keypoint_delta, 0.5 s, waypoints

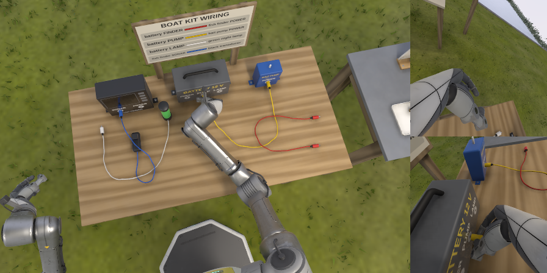R -3 1216 499, -49 69 53, 86 50 14, 2, tips 18 38 121, 19 62 123, 7 49 68, -11 46 60. L -572 1019 136, 23 50 84, 86 -50 7, 16, tips 16 -28 122, 18 -73 124, 7 -47 80, -11 -43 72. Base. Camera 1257, 0 97 26, 100 0 0

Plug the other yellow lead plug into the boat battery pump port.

R498500507504502500496498499t503529486i506473482m500500499r500500500 L500500501497503499504498500t500499500i499500500m500500500r500500500 B500500500
